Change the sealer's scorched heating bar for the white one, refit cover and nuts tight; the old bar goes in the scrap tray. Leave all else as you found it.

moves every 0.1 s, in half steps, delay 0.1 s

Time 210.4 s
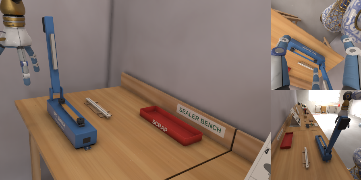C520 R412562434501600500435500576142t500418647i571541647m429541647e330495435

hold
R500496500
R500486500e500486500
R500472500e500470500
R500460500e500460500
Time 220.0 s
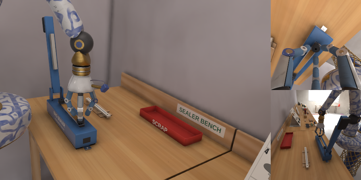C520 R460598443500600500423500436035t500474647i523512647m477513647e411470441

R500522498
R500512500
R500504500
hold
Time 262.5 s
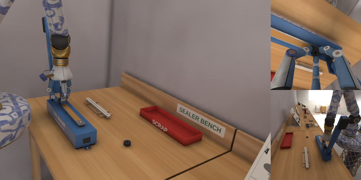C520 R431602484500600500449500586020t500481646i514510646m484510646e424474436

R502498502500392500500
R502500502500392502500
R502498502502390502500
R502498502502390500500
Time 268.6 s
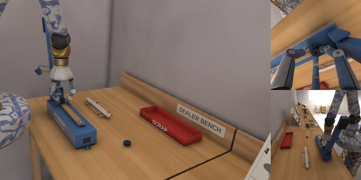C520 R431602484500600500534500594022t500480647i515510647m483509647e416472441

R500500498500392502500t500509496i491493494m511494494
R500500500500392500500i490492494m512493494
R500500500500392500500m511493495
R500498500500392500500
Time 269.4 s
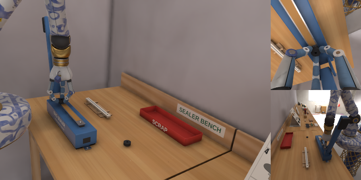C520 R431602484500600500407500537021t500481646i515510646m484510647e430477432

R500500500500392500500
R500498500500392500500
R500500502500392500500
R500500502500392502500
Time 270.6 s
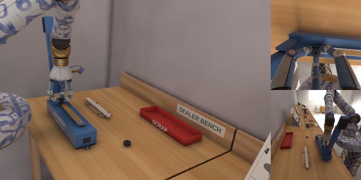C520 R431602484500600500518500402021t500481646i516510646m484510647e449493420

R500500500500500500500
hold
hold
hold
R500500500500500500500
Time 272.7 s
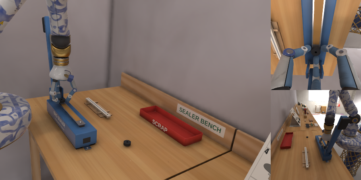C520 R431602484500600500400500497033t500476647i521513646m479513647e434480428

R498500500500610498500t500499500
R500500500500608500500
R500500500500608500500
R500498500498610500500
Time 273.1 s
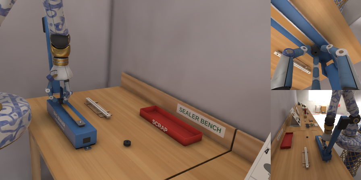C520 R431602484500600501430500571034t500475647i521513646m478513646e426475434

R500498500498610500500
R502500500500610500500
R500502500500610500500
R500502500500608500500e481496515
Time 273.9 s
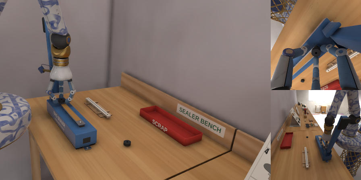C520 R431602484500600500573500568033t500475647i520511646m478513646e415472442

Ri502501501
hold
Rt500503500i498499500m501499500
R498500500500498498500t500505500i496497500m503498500
R498500500500496498500t500505500
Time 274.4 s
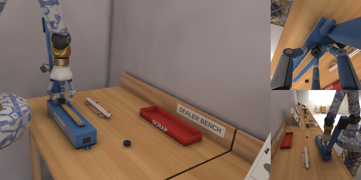C520 R431602484500600500576500565034t500475647i521512647m478513646e414472442

R500500500500494500500t500505500i496497500m503498500
R502500500500494500500t500505500i495498500m503498500
R500500500500494500500t500500499i495498500m504498500
R500500500500484500500t500500499i500500499m504498500
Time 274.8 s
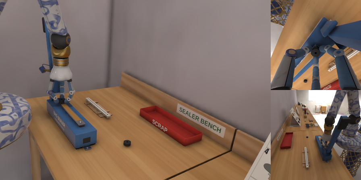C520 R431602484500600500573500568024t500480647i517509647m481511646e414472442

R502500500500448500500t500505498i496497497m504498498
R500500498500412500500t500509497i492495495m507496496
R500500498500396502500t500511496i488492494m510495495
R500500498500392502500i489491494
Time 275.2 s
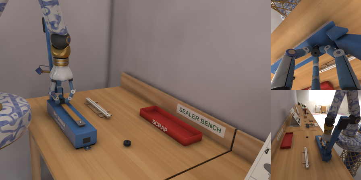C520 R431602484501600500543500590022t500481646i516510646m483510646e416472441

R500500500500392500500e531508477
R500498500500392500500i491490495
R502498500500392502500
R502500500502392502500
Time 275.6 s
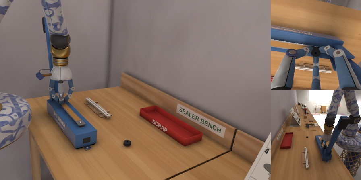C520 R431602484501600500464500593021t500481646i515510646m483510646e423474436

R500500500502392500500
R500498500500390500500
R500500500500390500500
R500500500500392502500
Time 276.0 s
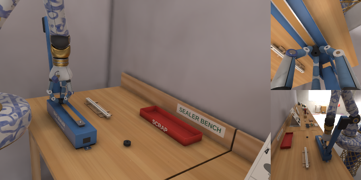C520 R431602484500600500407500537021t500481646i516510647m484510646e429477432

R500500500500392502500
R500500500502392500500
R500500500502392500500
R500500500500392500500i490489494m509494495e541532474
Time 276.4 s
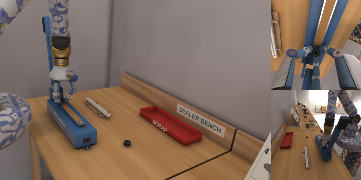C520 R431602484500600500409500458021t500481646i516510647m484510646e437482427

R500500500500392500500
R500500500500392502500
R500500500500392502500
R500500500502400500500
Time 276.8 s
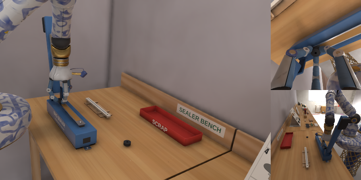C520 R431602484500600500469500405021t500481646i516509647m484510646e445489422

R500500500502438500500
R500500500500478500500
hold
hold
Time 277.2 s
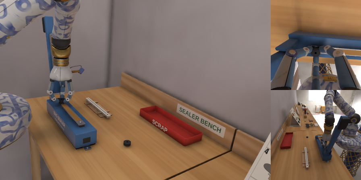C520 R431602484500600500517500401021t500481646i516509646m484510646e449493420

Rt500505498i495495497m504497498
R500498500500510500500t500501500i499500500m501500500
R500498500500550500500t500499500i501500500m499500500
R500498500500590500500t500498500i501501500m499500500
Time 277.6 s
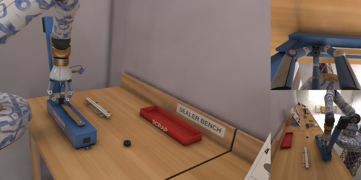C520 R431602484500600500514500401022t500481647i516510647m483511646e449493420

R500496500500606500500t500498500i502501500m498501500
R500496500498610500500t500498500i502502500m498501500e471470517
R500498500498610500500t500497499i503502499m497501499
R500500500500610500500i503502500m498501500
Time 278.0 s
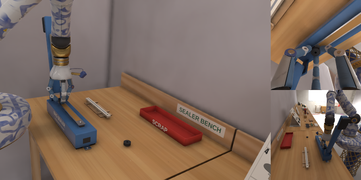C520 R431602484500600500443500418027t500478647i518511647m481512646e442486423

R498500500500610500500t500498500
R498500500500610500500i502501500
R500500500500610500500m499500500
R500498500498610500500m499500500
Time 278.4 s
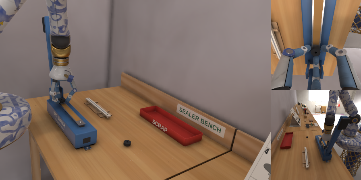C520 R431602484500600500400500497033t500475647i521513647m479513646e434480428

R500498500498608500500
R500500500500608498500
R500500500500610498500
R500498500500610500500
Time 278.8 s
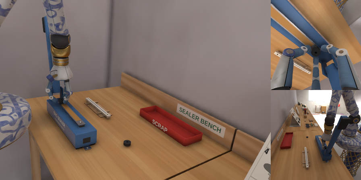C520 R431602484500600500430500572034t500475647i522513646m479513646e426475433

R500500500500608500500
R500500500500608500500e481494517
R500500500498610500500
R500502500500610500500
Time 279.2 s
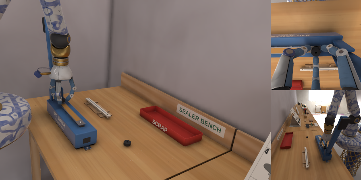C520 R431602484500600500505500600034t500475647i522513646m478513646e420473437

R500504502500610500500
R500502500500602500500
R500500500500564500500
hold
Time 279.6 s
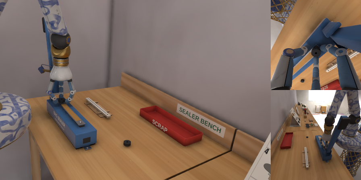C520 R431602484500600500573500568033t500475647i521511646m478513646e415472442

hold
Ri501501501
Rt500503500i499499501m502499501
R500500500498498500500t500505500i497498500m504498500
R500500500498496498500t500505500i496497500
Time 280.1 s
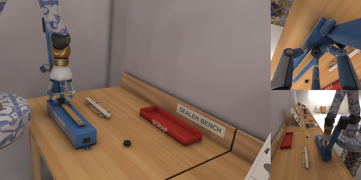C520 R431602484500600501576500565033t500476647i521513647m479513646e414472442

R500500500500496498500t500505500i495497500m505497500
R500500498500494500500i496497500m504497500
R500500498500492500500t500500499i495497500m500499500
R500500500500484500500t500504498i496498498m504498498
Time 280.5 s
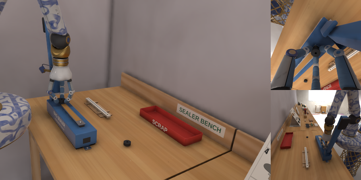C520 R431602484501600500574500567024t500480647i517510647m482511647e414472442

R500500500500450500500t500507497i492495496m508495496
R500500498500412502500t500509497i491493494m511494495
R500500498500394502500t500507497i492494495m509496495
R500500498500392500500t500508497i492493495m510495495
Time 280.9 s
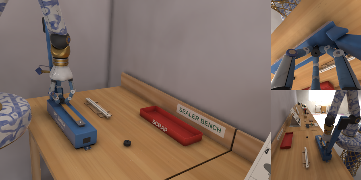C520 R431602484500600500543500590022t500481646i516510647m483510647e417472441

R500500500500392500500i490492494m510494495
R500498500500392500500t500509496m511494495e533512477
R502498500500392502500
R502500500500392502500
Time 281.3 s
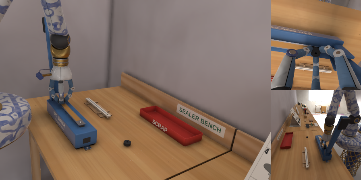C520 R431602484501600500464500593021t500481647i516510646m483510646e423474436

R500500500502392500500i490491494
R500498500502392500500
R500498500500392500500
R500500500500392500500
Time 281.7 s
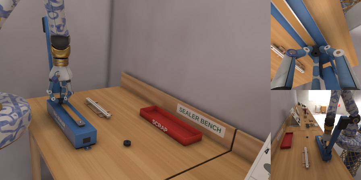C520 R431602484500600501412500547021t500482646i516510646m484510646e430477432

R500498500500390502500
R500498500500390502500
R500500498500392500500
R500500498502392500500
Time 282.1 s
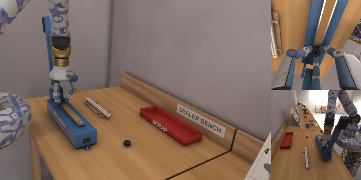C520 R431602484499600500409500458021t500482646i516510646m484510646e438482427

R500498500500392500500e539534474
R500498500500392500500
R500500500500392502500
R500500498500398502500
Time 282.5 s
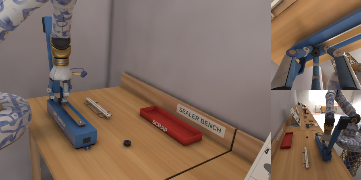C520 R431602484500600500469500405021t500481646i516510646m484510646e445489422

R500498498500436500500
hold
hold
hold
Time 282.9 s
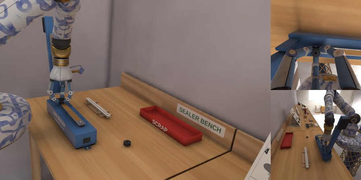C520 R431602484500600500517500401021t500481646i516509646m484510646e449494420

R500500500500502500500t500505499i495496498m505497498
R500498500500510500500t500501500i500501500m500499500
R500498500500548500500t500499500i501501500m499500500
R500498498500590500500t500498500i501501500m499501500
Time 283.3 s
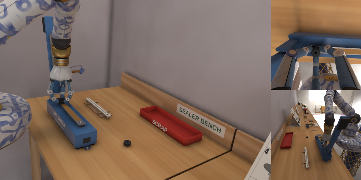C520 R431602484500600500509500400023t500480647i517510647m483511647e449493420

R500496500500608500500t500498499i502501499m498501499
R500496500500610500500t500498499m498501499e467468517
R500498500500610500500t500497499i503502500m497501500
R500500500500610500500
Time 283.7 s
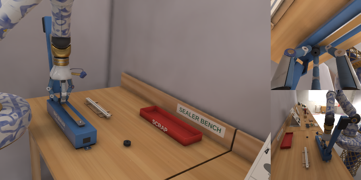C520 R431602484499600500444500417027t500478646i518511646m481511646e442486423

R500500500498608500500i502501500
R500498500498610500500i502501500
R500498502500610498500
R500500500500610498500m499500500
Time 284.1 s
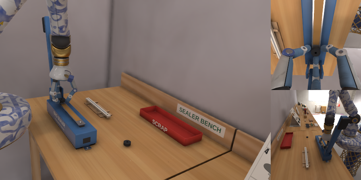C520 R431602484500600500400500497033t500475646i521512646m479512646e434480428

R500500500500610500500
R500500500498608500500e475488519
R500498500498608500500
R500500500500610500500
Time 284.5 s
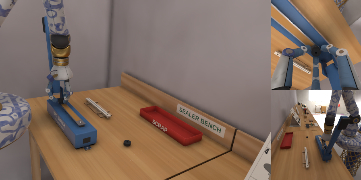C520 R431602484500600500430500571033t500475646i522513646m479512646e427476433

R498500500500610500500
R500500500500610500500
R500500500500610500500
R500502500498610500500
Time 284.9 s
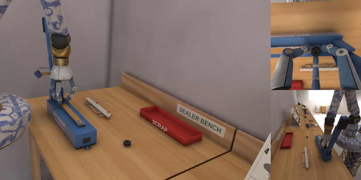C520 R431602484500600500506500600033t500475646i522513646m479512646e420473437

R500502500498610500500
R500502500500602498500
R500500500500562498500
R500500502500522500500
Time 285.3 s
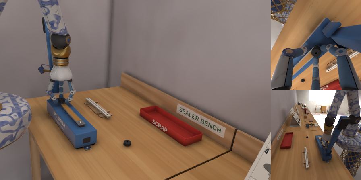C520 R431602484500600500573500568033t500475646i521511646m479512646e415472442

Ri501501501
Ri501501501
Rt500502500i499500500m502499500
R500500500500496500500t500504500i496497500m504498500
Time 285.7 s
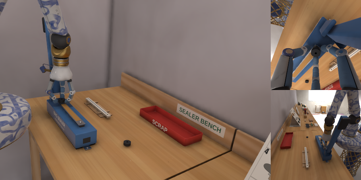C520 R431602484500600500576500565033t500475646i521513647m479512646e414472442

Rm504498500
R500500500500496500500t500504500i496497500m504498500
R500498500500494500500t500504500i496497500m504498500
R500498500500492500500t500504500i496498500m500501500
